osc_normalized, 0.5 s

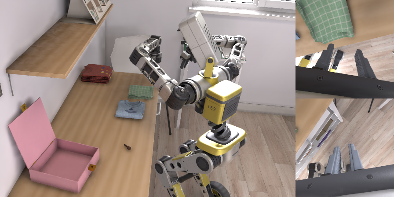R 394 -247 141, 30 2 -95, 6 -100 0, 18. L 462 -34 137, 0 -1 -100, 23 -97 1, 46. Base. Camera -714 1221 1002, 59 -61 -53, -69 -72 6

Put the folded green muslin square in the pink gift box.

[0.000, 0.000, 0.000, 0.000, 0.000, 0.000, 0.66, 0.224, 0.113, -0.254, 0.004, 0.011, 0.374, 0.16, 0.000, 0.000, 0.000]
